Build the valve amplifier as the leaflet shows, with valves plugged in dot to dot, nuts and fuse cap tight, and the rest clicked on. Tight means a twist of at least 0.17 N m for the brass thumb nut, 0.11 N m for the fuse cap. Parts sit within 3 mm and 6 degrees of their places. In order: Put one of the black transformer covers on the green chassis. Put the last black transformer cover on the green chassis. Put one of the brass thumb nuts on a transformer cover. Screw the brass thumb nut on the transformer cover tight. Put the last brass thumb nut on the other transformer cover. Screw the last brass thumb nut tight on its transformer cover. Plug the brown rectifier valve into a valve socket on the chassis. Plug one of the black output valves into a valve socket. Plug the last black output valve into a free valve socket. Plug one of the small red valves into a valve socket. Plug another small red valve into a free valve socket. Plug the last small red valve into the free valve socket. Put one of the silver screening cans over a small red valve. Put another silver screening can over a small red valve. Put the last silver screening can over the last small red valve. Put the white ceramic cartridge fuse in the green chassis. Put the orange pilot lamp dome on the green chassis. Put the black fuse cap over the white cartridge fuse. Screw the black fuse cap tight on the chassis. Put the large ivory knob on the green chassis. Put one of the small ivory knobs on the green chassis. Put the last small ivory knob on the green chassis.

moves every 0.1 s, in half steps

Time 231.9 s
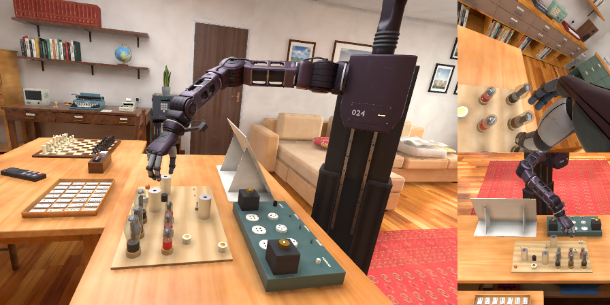C517 R460569408501600501451501413043t512511604i520567605m505568605r492533555l483533550e507495479

R471490481501540501500
R471492481501542501500
R472494482500542500500
R474498484500538500500
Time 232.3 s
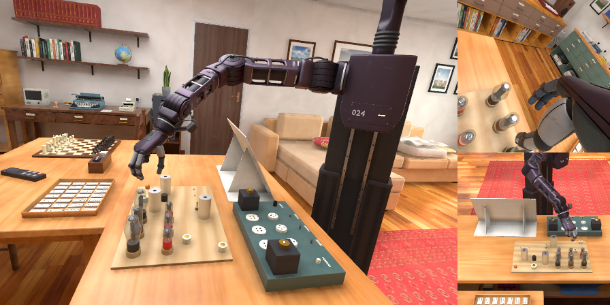C517 R452568403502600501429502430043t512511604i520567605m505568605r492533555l483533550e506494470

R476500484501530501500
R485500487501518501500e504534444
R493500493
R503502500
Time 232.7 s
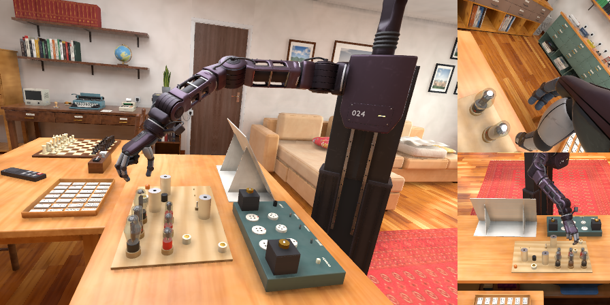C517 R446568400502600501420502441043t512511604i520567605m505568605r492533555l483533550e507496462

hold
R514496503
hold
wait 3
R515506505e503526480
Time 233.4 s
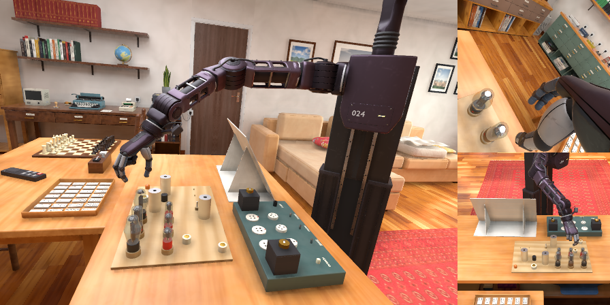C517 R445569400502600501420502440043t512511604i520567605m505568605r492533555l483533550e507497462

R515522505e503542480
R515540505e503558480
R514550506e503566480
R513552505e503570477
